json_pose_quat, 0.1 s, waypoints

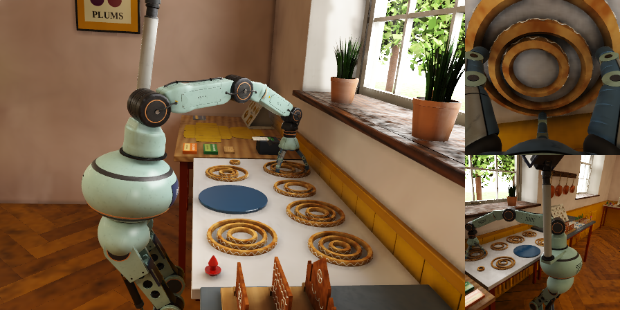R 581 355 816, 2 -1 -100, 69 73 1, 142, tips 0 -90 142, 77 44 143, -80 46 141. Base. Camera 135 -1335 1359, 10 96 -28, 99 -9 5
{"arm": {"position": [0.581, 0.355, 0.816], "rotation": [0.012, 0.369, 0.929, -0.002], "gripper": 0.142, "thumb": [0.000, -0.090, 0.142], "index": [0.077, 0.044, 0.143], "middle": [-0.080, 0.046, 0.141]}, "base": [0.000, 0.000, 0.000]}

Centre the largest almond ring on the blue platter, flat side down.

{"arm": {"position": [0.578, 0.354, 0.821], "rotation": [-0.004, 0.363, 0.932, -0.002], "thumb": [0.000, -0.089, 0.143], "index": [0.078, 0.045, 0.142], "middle": [-0.071, 0.042, 0.145]}}
